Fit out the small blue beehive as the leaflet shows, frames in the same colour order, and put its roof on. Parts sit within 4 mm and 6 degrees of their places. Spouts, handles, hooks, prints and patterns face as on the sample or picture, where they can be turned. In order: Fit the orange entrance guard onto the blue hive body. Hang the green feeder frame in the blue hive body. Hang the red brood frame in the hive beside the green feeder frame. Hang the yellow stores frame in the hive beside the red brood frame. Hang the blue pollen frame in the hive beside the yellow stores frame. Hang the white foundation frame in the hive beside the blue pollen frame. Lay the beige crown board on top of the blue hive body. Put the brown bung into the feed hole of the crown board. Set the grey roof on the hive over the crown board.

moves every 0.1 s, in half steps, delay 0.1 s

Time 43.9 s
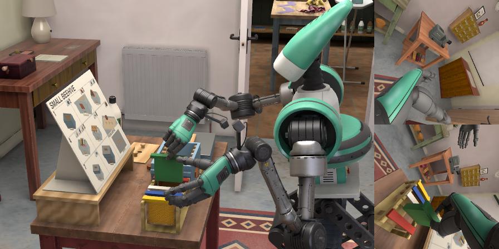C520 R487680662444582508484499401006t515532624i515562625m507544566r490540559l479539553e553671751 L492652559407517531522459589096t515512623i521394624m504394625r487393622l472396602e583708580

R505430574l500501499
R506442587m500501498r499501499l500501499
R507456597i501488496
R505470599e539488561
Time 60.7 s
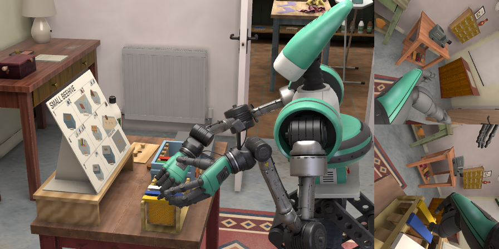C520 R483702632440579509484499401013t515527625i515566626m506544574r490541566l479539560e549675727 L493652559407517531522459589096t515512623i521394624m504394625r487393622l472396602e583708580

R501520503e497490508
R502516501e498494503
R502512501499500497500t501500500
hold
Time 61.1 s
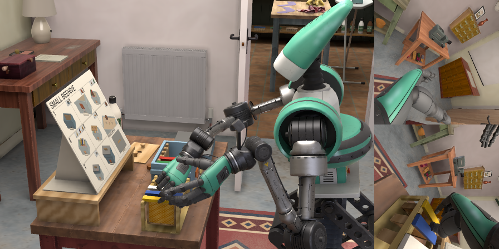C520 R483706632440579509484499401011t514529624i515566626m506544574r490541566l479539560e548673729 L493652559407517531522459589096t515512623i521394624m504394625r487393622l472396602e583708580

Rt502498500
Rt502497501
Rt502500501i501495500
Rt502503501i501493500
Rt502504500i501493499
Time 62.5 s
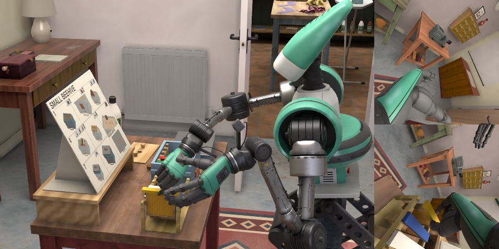C520 R482697632440580509484499401006t515532624i515562626m506544569r490540561l480539555e544661731 L492652559407517531522459589096t515512623i521394624m504394625r487393622l472396602e583708580

R501402506e496406507
R501404513500500500500t500511497m500500497r499501498l500501498e503424514
R502406523e505444518
R506412539m500500497r500501498e508460531
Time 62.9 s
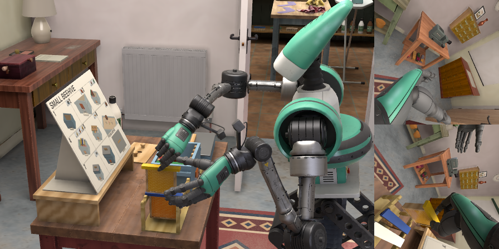C520 R483677633440580509485499401006t515532624i516562626m506544566r490540558l479539553e543641733 L492652559407517531522459589096t515512623i521394624m504394625r487393622l472396602e583708580

R508420555e513468546
R509438575m500501498r500501499l500501499
R513458591
R514486604
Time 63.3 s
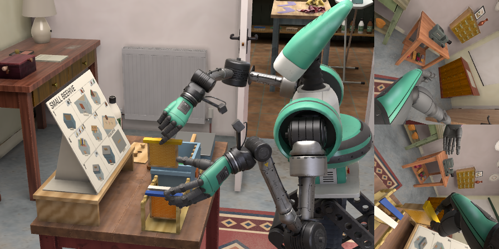C520 R484659647440580509485499401007t514532624i516562626m506545563r490542556l478541552e547634747 L492652559407517531522459589096t515512623i521394624m504394625r487393622l472396602e583708580

R512506610r499502499l500501499
R512516610
R512520610
R515524610
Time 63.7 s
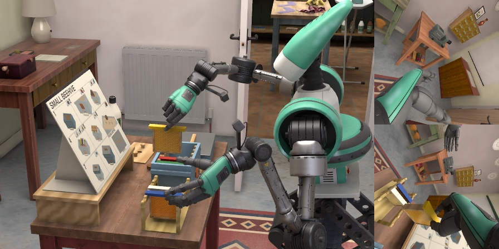C520 R487659668440579508485499401007t514532624i516562626m506545563r490543556l478542551e554637762 L492652559407517531522459589096t515512623i521394624m504394625r487393622l472396602e583708580

R515524610
R513526609
R513528606
R513532599
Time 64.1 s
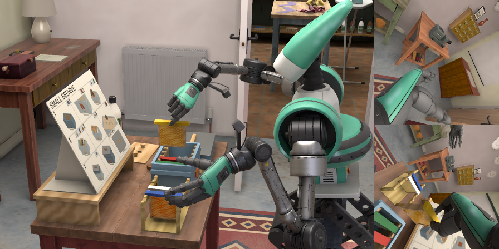C520 R489664691440579508485499401007t514532624i516562626m506545563r489543556l478542551e567644778 L493652559407517531522459589096t515512623i521394624m504394625r487393622l472396602e583708580

R511534590
R510540578
R508548565
R505546541e532510516
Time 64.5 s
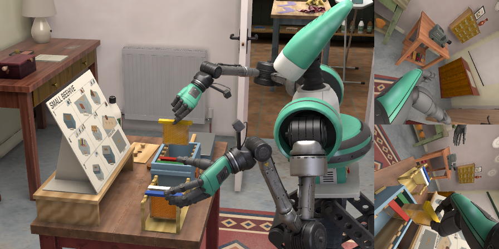C520 R491671711440579508485499401007t514532624i516562626m506545563r489543556l478542551e581649788 L493652559407517531522459589096t515512623i521394624m504394625r487393622l472396602e583708580

R503538518
R501522506
R501510503
hold
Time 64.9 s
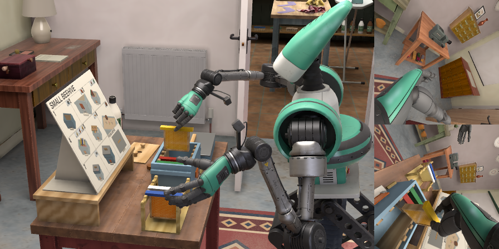C520 R492680717440580508485499401007t514532624i516562626m506545563r489543556l478542551e586651790 L492652559407517531522459589096t515512623i521394624m504394625r487393622l472396602e583709579

hold
hold
hold
R500514500499502497500
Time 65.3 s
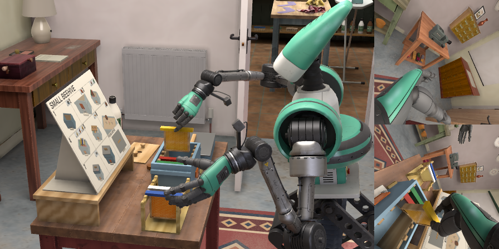C520 R492680717440580509485499401007t514532624i516562626m506545563r489543556l478542551e586651790 L493652559407517531522459589096t515512623i521394624m504394625r487393622l472396602e583709579

R498532499
R498548499499502497500
R500558500
R500566500
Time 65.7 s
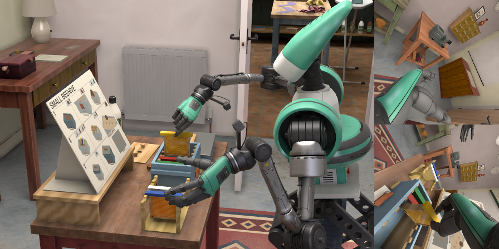C520 R492686717442581509483499401007t514532624i516562626m506545563r489543556l478542551e586653790 L493652559407517531522459589096t515512623i521394624m504394625r487393622l472396602e583709579

R500564500
R500550500
R502534501
R502518501
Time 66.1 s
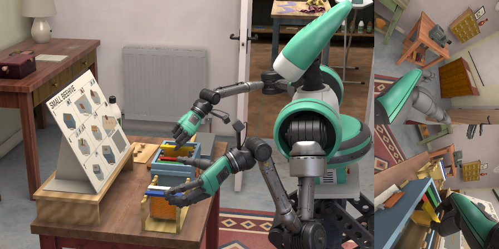C520 R492700717442581509483499401007t514532624i516562626m506545563r489543556l478542551e587658790 L492652559407517531522459589096t515512623i521394624m504394625r487393622l472396602e583709579

R500506500
hold
hold
hold
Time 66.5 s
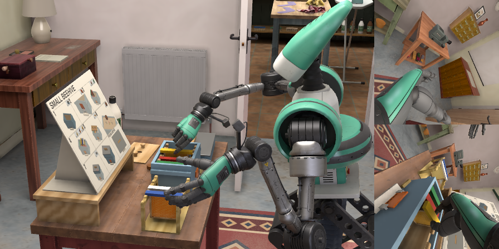C520 R492702717442581509483499401007t514532624i516562626m506545563r489543556l478542551e587659790 L493652559407517531522459589096t515512623i521394624m504394625r487393622l472396602e583709579

R501508498503500499500
R504518498504498500500
R503520499e498496499
R501518498e498498499
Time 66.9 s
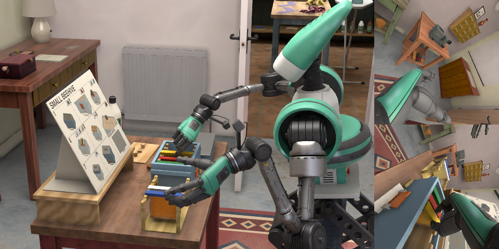C520 R492705717442581510484501401007t514532624i516562626m506545563r489543556l478542551e587660789 L492652559407517531522459589096t515512623i521394624m504394625r487393622l472396602e583709579

R500510500
hold
hold
R500502500
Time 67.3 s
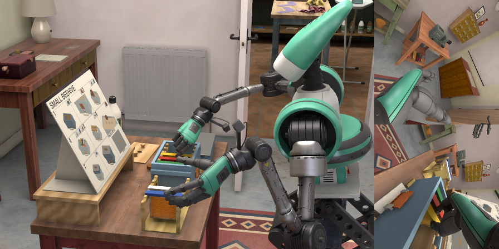C520 R492707717442580510484501401007t514532624i515562626m506545563r489543556l478542551e587659789 L493652559407517531522459589096t515512623i521394624m504394625r487393622l472396602e583709580

hold
hold
Rt501509498i501491498
Rt500503499i500497499
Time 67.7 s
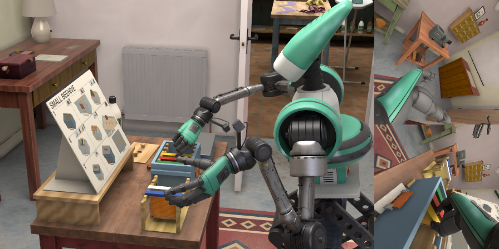C520 R492707717441580510484500401007t514531624i515562626m506545563r489543556l478542551e587660789 L493652559407517531522459589096t515512623i521394624m504394625r487393622l472396602e583709580

Rt500499500i500501500
Rt500499500i500501500
Rt500498500i500502500
Rt500498500i500503500
Rt500498500i500504500
